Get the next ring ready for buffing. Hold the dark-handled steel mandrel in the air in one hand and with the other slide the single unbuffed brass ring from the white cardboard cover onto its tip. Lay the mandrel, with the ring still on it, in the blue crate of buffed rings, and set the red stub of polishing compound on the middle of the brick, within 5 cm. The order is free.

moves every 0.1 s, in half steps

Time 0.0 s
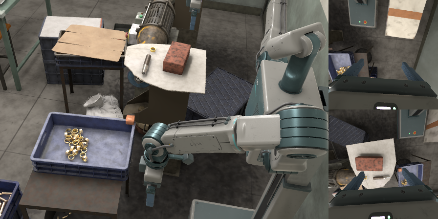C543 R550717632500600500485500401110e640667636 L507729405500600500484500401110e576625372

R503498499500500500460 L501498498500500500460
R501504506501502503460 L505504496504500500460
R498516518501504503460 L510512492509500501460
R493536538500510507500 L516526489521500501500
R488556561501514510461 L521540485531500503460
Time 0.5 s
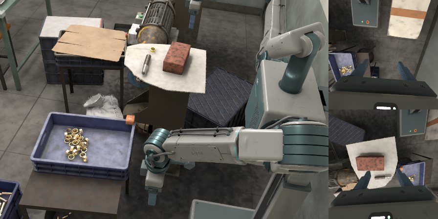C543 R549721637498600500481499402063e640672638 L508732405500600507484506401074e577629366

R480574577501520513500 L524554489540500504468
R470584585503522514500 L525560494543500503500
R464588591503524514500e458686526 L523562505543500503500
R457588591504526512500e443694511 L517560511541500502500
R455582583504524509500 L513556517537502502500
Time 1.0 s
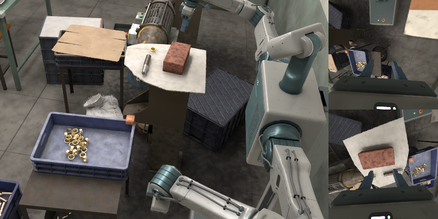C543 R541739655488599502465498406056e635710646 L512744405497593537484536408053e584668333

R456570569503522507500 L508546521532502501500
R457560558502520504500 L503540521526502500500e509706463
R456556555502520504500 L500538523525500502500e496696483
R446562560502522504500e404602468 L495544530526500500500e496676500
R434570567503524502500e388592460 L491552541532502499500
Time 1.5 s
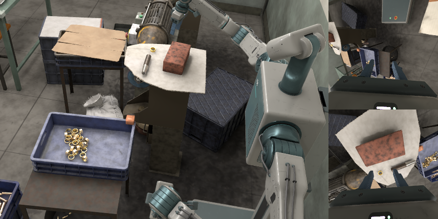C543 R531753668485599505451497413056e618737642 L512754410497583556483554418053e585712325

R425574566503526499500 L484554551533502497500
R423576562503526495500 L477556559533502497500
R424576556503528492500 L469556568531504496500
R425580555504528490500 L463556578531504496500
R431586549502528489500 L459558592531506496500
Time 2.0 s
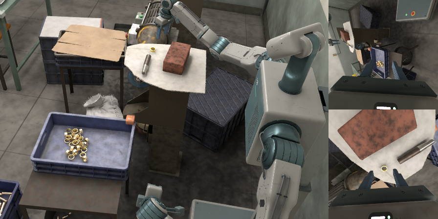C543 R514770681491599508435500424056e591749631 L505766424501567574483573434053e579758339

R436590545503528488500 L454560603532506494500
R453580534503524488500 L452562609530506493500
R467564522504518490500 L450562613527506491500
R485538509504510493500 L450558613524506492500
L450556613523506493500
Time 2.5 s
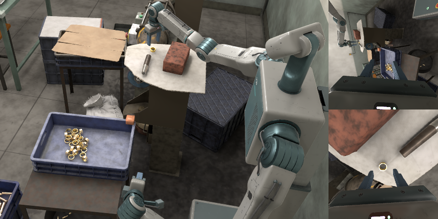C543 R505785687500600509425506434056e573747623 L494780448508550586485586451053e569790375

L452554614521506492500
R503496499500500500500 L452554614520506491500
L452550614520506491500
L452550614518506490500
L454550615518506490500
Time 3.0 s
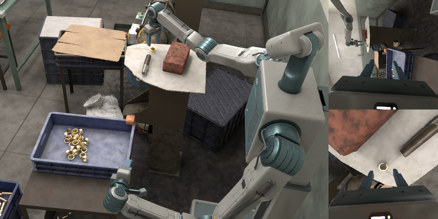C543 R505785687500600509425506434056e572747623 L483792472516536592489593466053e561799407

L454548618517506492500
L459546618517504492500
L460544619517504492500
L464542617515504491500
L469538613514504492500
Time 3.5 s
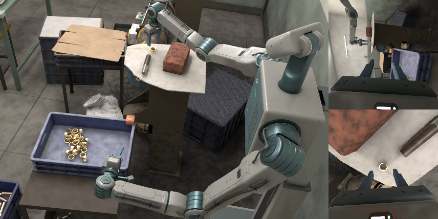C543 R505785687500600509425506434056e572747623 L474802498522522595495597478053e553796430

L480532596510504495500
L487524572508502495500
L495512542
hold
hold
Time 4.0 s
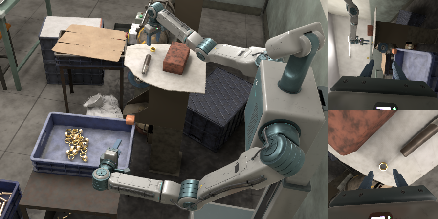C543 R505785687500600509425506434056e572747623 L472807511524517596497598483053e548791441

hold
hold
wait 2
R504494498
R505492496 L503496495
hold
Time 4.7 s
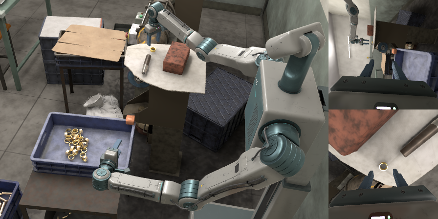C543 R505785687500600509425506434056e572747623 L472807511524518596497598483053e548791441

hold
hold
R502498497
R502508497
R503520499
R502536501
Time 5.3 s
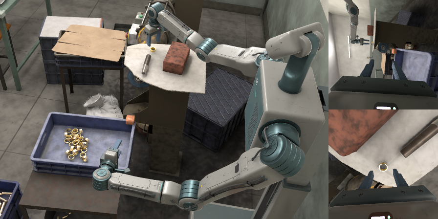C543 R505786687500600509425506434056e573748623 L472807510524518596497598483053e548791440

R502544501503502499500
R502546501
R502540501
R502532501500500500500
R502526501
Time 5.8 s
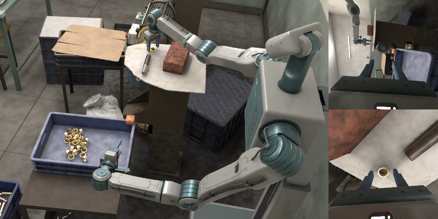C543 R505796688500599510425507435056e572749622 L472807510524518596497598482053e548791440

R503516499
hold
hold
R504498498500500500460
R504498498500500500460
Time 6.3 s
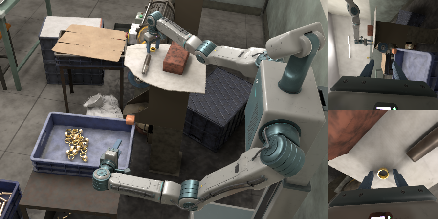C543 R505798688500600510425507435056e572749621 L472807510524518596497598483053e548791441

R504498498500500500460
R504498498500500500460
R504496498502500501467
hold
hold
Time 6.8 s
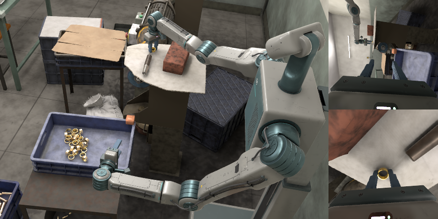C543 R505798688500599510425507435031e572750621 L472807510524518596497598483053e548791441

hold
hold
hold
R502478497
R500456496
R494422487498500499500
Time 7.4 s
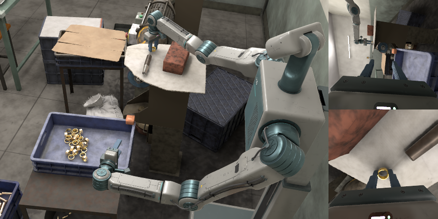C543 R505796688500599510425507435031e573750622 L472807511524518596497598482053e548791441

R485402472496502500500
R465402440485506502500 L502496497
R445420411472510506500
R428442389464514508500
R420460379462514507500
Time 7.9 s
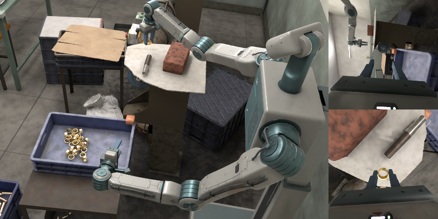C543 R497779676498600498422497438031e566744620 L472806510524518596497598483053e548791440

R418468375462514507500
R420472372461514509500
R427478369461514509500
R434486364460516510500
R445498359460516510500
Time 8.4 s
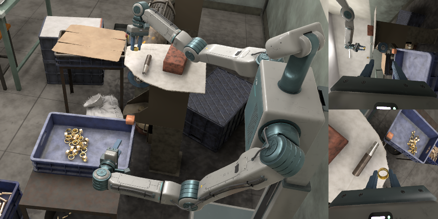C543 R480774649490595471416476451031e557742612 L472806510524518596497598483053e548791441

R456506356458516511500
R465514353457516508500
R472520353455514507500
R479524352456514506500
R486526354456514506500
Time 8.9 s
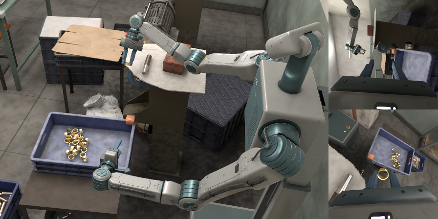C543 R471778618480581445414459471031e559756606 L472806510524518596497598483053e548791441

R491528357457512501500
R495530362455510496500
R499532367455508488500
R501532371453506485500
R503532372454506483500
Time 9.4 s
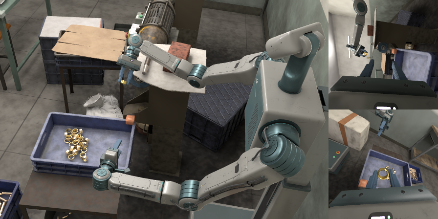C543 R469785589478561423410457491031e563771597 L472806510524518596497598483053e548791441

R504532373454506483500
R506532371454506483500
R507534372454506483500
R507534372454506483500
R509536373456506484500
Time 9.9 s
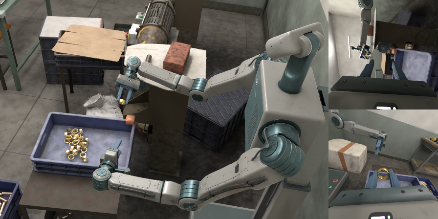C543 R470792565481537409406468507031e567782584 L472806510524518596497598483053e548791441

R511536374456504484500
R510538376456504484500
R511538377454506483500
R511538377454506483500
R514538381456506484500
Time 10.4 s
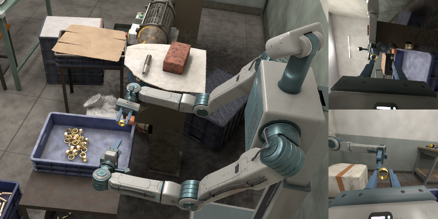C543 R472801536479504402403486520031e571792568 L472806510524518596497598483053e548791441

R511536389460504484500
R510530409468504487500
R508522434476504490500
R506510464
hold
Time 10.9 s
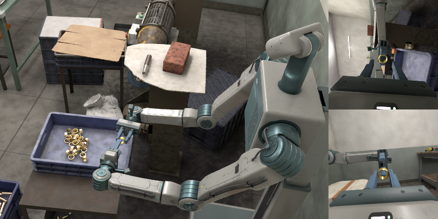C543 R473807518476484404403500525031e574797555 L472806510524518596497598483053e548791441

R502498497
hold
hold
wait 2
R503498499
R503498499499500502500
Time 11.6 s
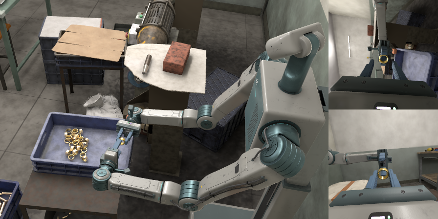C543 R473808517476484404403500525031e574797555 L472806510524518596497598483053e548791441

hold
hold
hold
L506500513503500499500
L509504527
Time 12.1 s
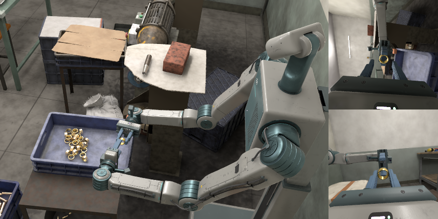C543 R473808517476483404403500525031e574797555 L472807511524517596497599483053e548791441

L513506539504500500500
L513506544503500499500
L512506541503500499500
L511504535
L508502521
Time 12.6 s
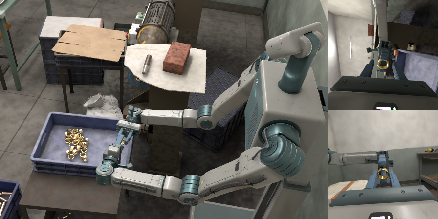C543 R473808517476483404403500525031e574797555 L474809520524515596498599485053e549791446

L505498510
hold
L503496499500500500460
L501496498500500500460
L501496498500500500460
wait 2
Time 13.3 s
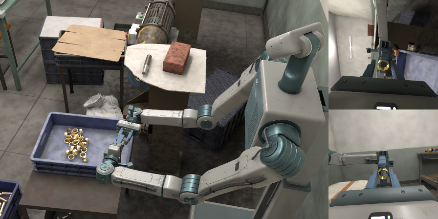C543 R473808517476483404403500525031e574797555 L474809521524515596498599485044e549791447

L503496499500500500467
L503496499
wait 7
L503496502
hold
hold
R501498498500500500524
L503494499
R501498498
L503494499502500501500
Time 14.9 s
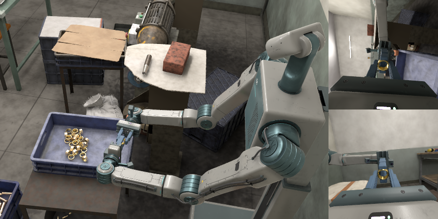C543 R474808518476482405403500524031e574797555 L474809521524515596498599485031e549791447

hold
hold
hold
hold
R505498508
R509500523
